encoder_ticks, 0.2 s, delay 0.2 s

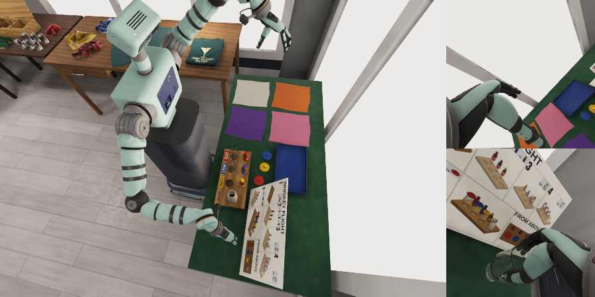R joints 7 56 -8 87 53 -63 52, 459 -518 125, 2 0 -100, 92 -39 2, 43, tips 13 9 105, 17 64 105, 3 65 105. L joints 127 51 -80 76 130 -107 88, 508 90 660, 0 0 -100, -100 0 0, 81, tips 13 10 103, 18 -89 104, 3 -90 105. Torso joints 359. Base. Camera 515 -602 1129, -16 46 -87, 97 22 -6
2127,2684,1961,3042,2649,1331,2636,43,13,9,105,17,64,105,3,65,105,3495,2623,1139,2908,3524,825,3045,81,13,10,103,18,-89,104,3,-90,105,359,0,0,2048

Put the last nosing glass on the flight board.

2113,2722,1987,3181,2696,1196,2746,29,14,27,102,17,53,103,3,58,103,3495,2623,1139,2908,3523,825,3045,81,13,10,103,18,-89,104,3,-90,105,359,0,0,2048
